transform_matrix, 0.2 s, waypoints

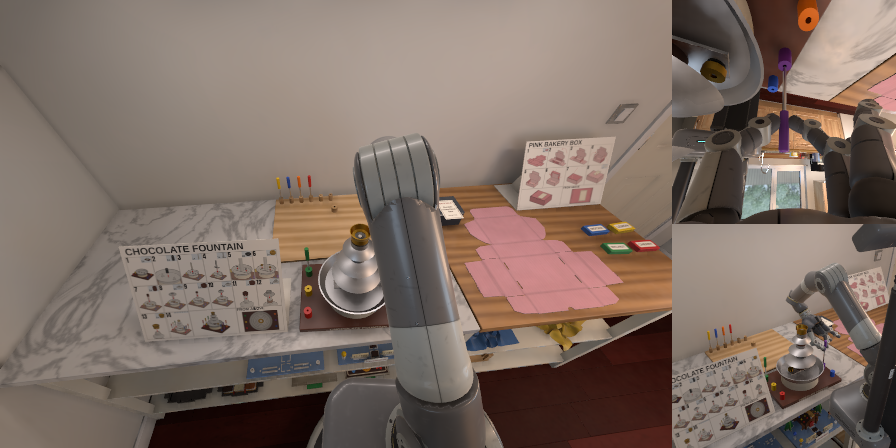R 477 -34 163, -58 -29 -76, 42 -91 2, 8, tips 0 -16 175, 30 104 173, 0 15 178, -30 103 173. Base. Camera 22 160 782, 70 3 -71, 4 -100 0
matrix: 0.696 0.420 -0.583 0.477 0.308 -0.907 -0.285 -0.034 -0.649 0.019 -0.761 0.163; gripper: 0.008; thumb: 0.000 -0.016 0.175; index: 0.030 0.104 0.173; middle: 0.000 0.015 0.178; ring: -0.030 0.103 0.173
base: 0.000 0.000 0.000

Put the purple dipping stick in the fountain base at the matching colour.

matrix: 0.696 0.420 -0.582 0.477 0.305 -0.907 -0.290 -0.033 -0.650 0.025 -0.760 0.158; gripper: 0.000; thumb: 0.000 -0.008 0.172; index: 0.030 0.109 0.169; middle: 0.000 0.000 0.172; ring: -0.030 0.109 0.169
